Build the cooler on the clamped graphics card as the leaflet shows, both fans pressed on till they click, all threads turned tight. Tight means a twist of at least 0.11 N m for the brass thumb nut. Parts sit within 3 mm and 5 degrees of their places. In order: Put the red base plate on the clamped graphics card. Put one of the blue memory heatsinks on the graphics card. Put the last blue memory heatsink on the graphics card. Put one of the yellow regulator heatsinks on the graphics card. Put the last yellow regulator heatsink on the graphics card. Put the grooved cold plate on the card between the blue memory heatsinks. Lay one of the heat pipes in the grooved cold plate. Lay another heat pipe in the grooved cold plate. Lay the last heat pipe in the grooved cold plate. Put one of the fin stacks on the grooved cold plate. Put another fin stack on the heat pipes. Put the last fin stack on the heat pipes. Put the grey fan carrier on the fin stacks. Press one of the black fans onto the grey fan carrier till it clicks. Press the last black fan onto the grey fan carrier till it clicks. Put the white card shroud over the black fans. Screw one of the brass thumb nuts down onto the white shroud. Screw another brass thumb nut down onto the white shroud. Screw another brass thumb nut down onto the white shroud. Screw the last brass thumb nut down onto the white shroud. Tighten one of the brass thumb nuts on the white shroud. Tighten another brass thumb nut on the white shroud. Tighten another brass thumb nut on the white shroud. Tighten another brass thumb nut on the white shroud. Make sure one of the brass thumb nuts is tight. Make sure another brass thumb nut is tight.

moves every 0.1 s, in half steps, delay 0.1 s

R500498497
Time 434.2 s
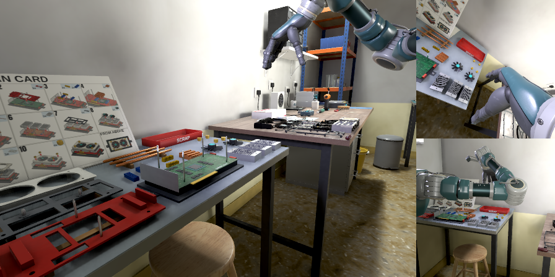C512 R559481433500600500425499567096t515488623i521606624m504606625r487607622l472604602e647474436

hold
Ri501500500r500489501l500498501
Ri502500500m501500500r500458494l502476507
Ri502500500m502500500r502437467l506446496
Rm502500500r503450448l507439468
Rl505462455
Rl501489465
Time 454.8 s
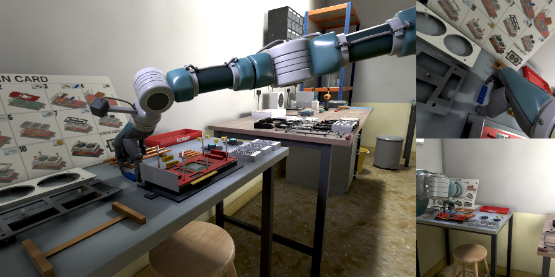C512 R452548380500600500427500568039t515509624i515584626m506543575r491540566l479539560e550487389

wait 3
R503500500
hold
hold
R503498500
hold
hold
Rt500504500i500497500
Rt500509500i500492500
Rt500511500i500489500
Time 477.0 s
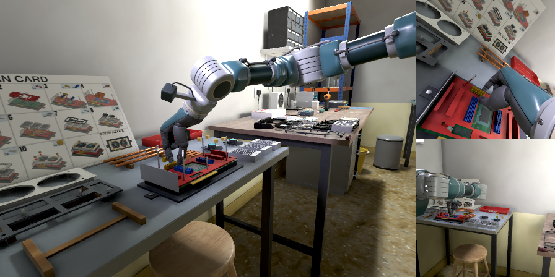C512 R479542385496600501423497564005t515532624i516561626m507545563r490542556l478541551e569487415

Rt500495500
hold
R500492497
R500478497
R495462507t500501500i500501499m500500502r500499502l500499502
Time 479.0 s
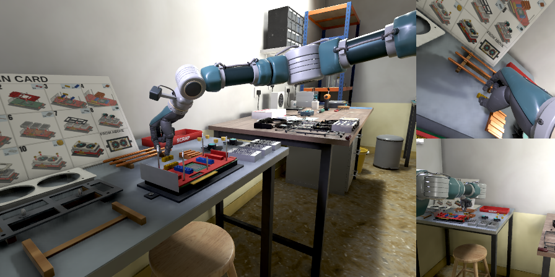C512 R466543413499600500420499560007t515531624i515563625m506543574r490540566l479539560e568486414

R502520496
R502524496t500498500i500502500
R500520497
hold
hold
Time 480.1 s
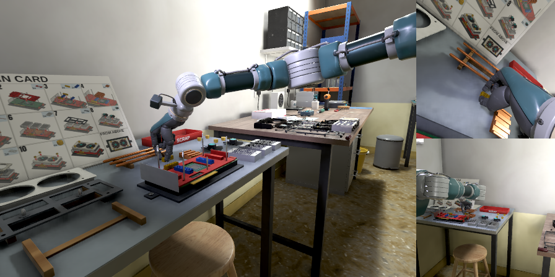C512 R466547413499600500420499560003t515533624i516560626m506543574r490540566l479539560e568488414

Ri501495500
Rt500501499i500497499
Rt501505498i501494497m500500498r500500498l500500499
R500498497t501508497i501492497m500500497r500500497l501500497
R500484497m500500497
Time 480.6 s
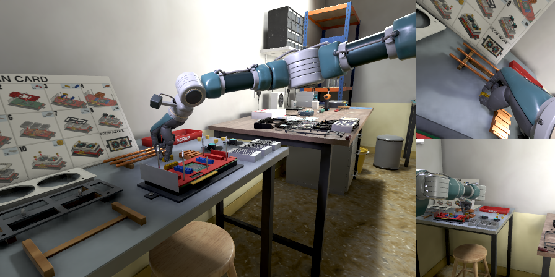C512 R466547413499600500420499560001t515534624i516557625m506544573r490540564l479539558e568488414

R502466496t501508498m500500497r500500497l501501497
R508442485m500500497r500500497
R516428470m500500497r500500497l500500498
R528430444m500500497r500500497l500500498e509462516
R541448419
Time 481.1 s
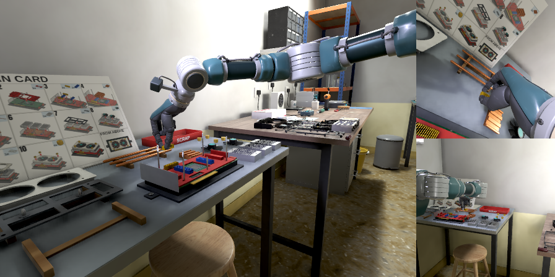C512 R469534408498600500420499560001t515535624i516557625m506544568r490540560l479539554e570482417

R550466403502502499500m500500497r500501497l500501498
R552478399
R552484396m500500497l500501498
R551488394499502498500m500500497r499501499e489498491
R551494394e480496483
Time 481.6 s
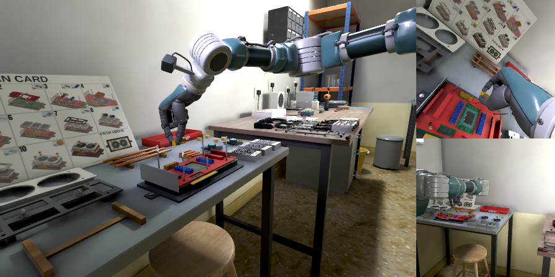C512 R482528383498600500421499561001t515535624i516557625m506544564r490541557l478541552e570480417

R549506398
R542530418m500501499r500501499l500501499
R531550441
R516550467499502498500
R507538483
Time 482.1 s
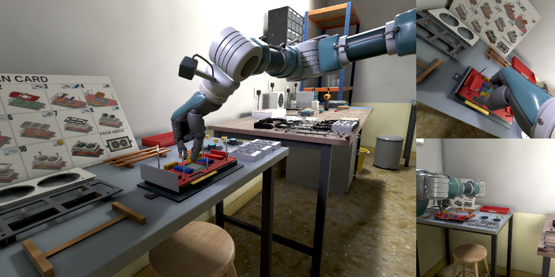C512 R491536366499600500421499562001t515535624i516557625m506545563r490542556l478542551e566485413

R502520496
hold
hold
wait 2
R501502502503500500500
R500506503503498500500
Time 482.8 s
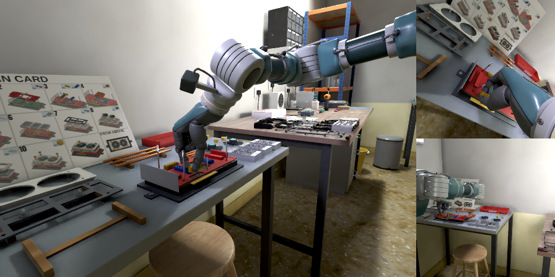C512 R491538366499600500422499562001t515535624i516557625m506545563r490542556l478542551e566487412

R501510502503498500500
R500510500
R502510499
R500510497
R502510499
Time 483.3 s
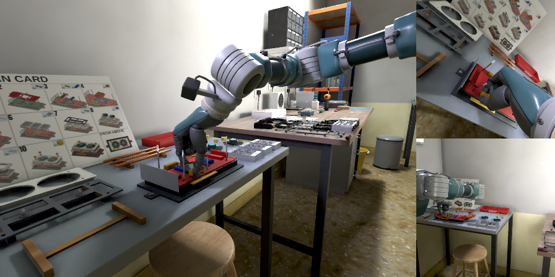C512 R491541366499600501421499561001t515535624i516557625m506545563r490542556l478542551e567488412

R500508497
R502506499
hold
R502500499
hold
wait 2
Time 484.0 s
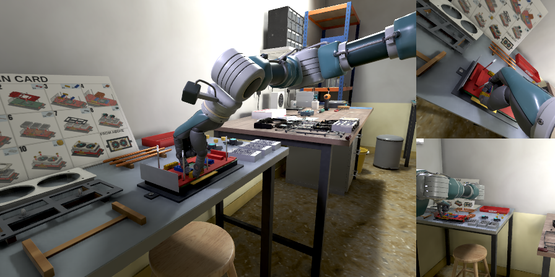C512 R491542366499600501421499561002t515535624i516557625m506545563r490542556l478542551e567488412

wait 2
R500500497t501504499i501496499
Rt500501500i500499500
Rt500499500i500501500
Rt500498500i500502500
Rt500498500i500503500
Rt500498500
Ri499503500
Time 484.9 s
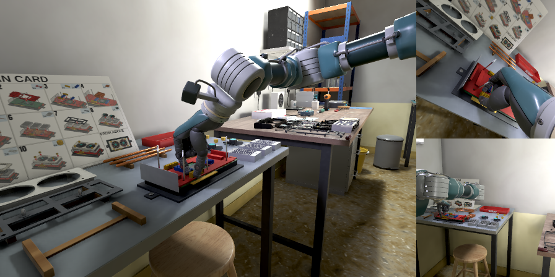C512 R491542366499600501421499561006t515532624i516559625m506545562r490542556l478542551e567488412

Rt500501500
R502494499t500501500
R502484499
R500476497i500502500m500500502r500499502l500499501
R500474497t500499500i500501500m500499505r500499504l500498504
R500480497m500497506l501497504
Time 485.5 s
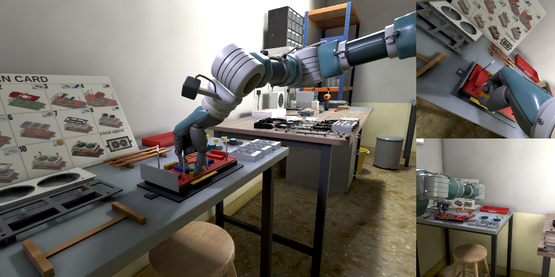C512 R491539366499600501421499561007t515532624i515562625m507545564r490541557l478541551e567487413

R500488500m500500505r500499506l501499505
Rm500500504
Rm500501504r500500504l500500503
Rm500500502r500500502
Rt500497500i500502500m500500502r500500502l500500502
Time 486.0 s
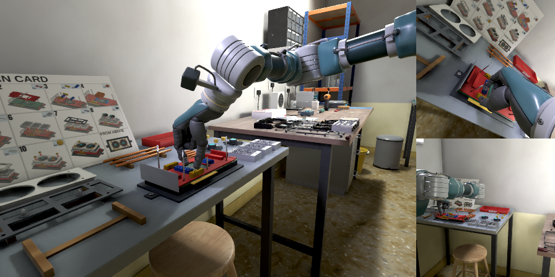C512 R491537366499600501421499561007t515531624i515563625m507544571r490540564l478539558e567486413

R499494511t500492500i500508500m500500502
R497486527500498500500t500487500i500513500
R495474552498496501500t500483500i499517500m499500502
R495466571t500482500i499517500
R494458590497494503500t500485500i500515500e547468544
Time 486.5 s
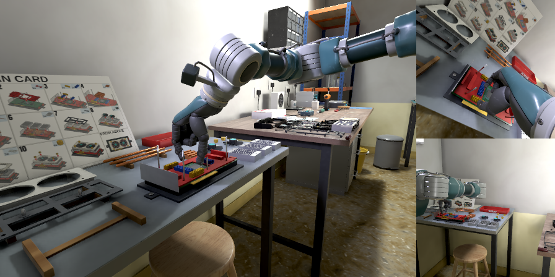C512 R490534373499600500420499560031t515515624i515579625m506544574r490540566l478539559e571484418

R492454597497492503500i500509500e552470545
R492450603497492503500e551470540
R493452602497494500500
R492452603497494500500
R490456601498494501500
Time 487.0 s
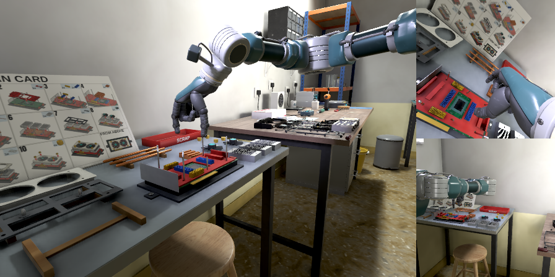C512 R488522398498600498417500555049t515503624i515590626m506544575r490540566l478539559e584476427

R492476603497494503500
R493502599497492503500
R495546576497492503500e521522508
R497582545498494501500
R500600516498494501500
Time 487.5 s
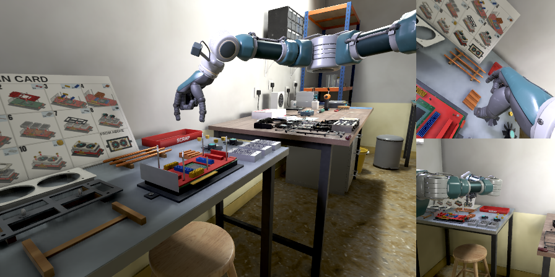C512 R486523421497600495413500550049t515503624i515590626m506544575r490540566l478539559e590479431

R501590502498494501500
R500568497
R502544496500498503500
R500522497
hold
